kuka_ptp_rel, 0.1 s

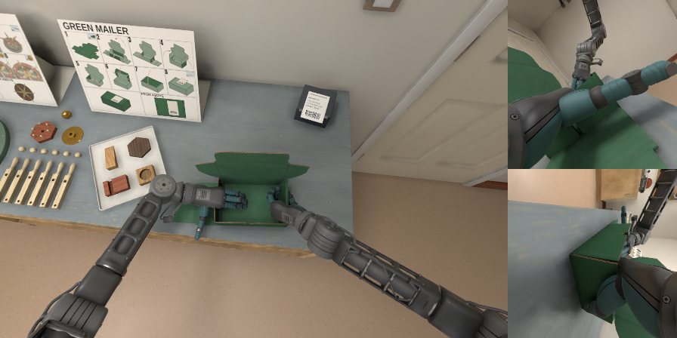R joints 4 42 -56 110 -7 -27 -32, 428 -95 846, 80 -11 -59, 2 99 -15, 19, tips 13 32 125, 21 70 125, 4 63 125, -12 63 122. L joints 7 22 -26 76 93 -69 -101, 402 81 805, 1 -47 -88, 7 88 -47, 89, tips 122 -2 32, 17 -106 124, 5 -107 125, -12 -102 121. Torso joints 640. Base. Head 0 69. Camera 217 0 1618, 36 0 -93, 0 -100 0

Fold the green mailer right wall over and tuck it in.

R: PTP_REL {A1 0.00, A2 0.02, A3 0.01, A4 -0.09, A5 -0.05, A6 0.10, A7 0.06}
R: GRIP(4.5)
R: SET_thumb({thumb_x -0.3, thumb_y 3.6, thumb_z -1.2})
L: GRIP(74.0)
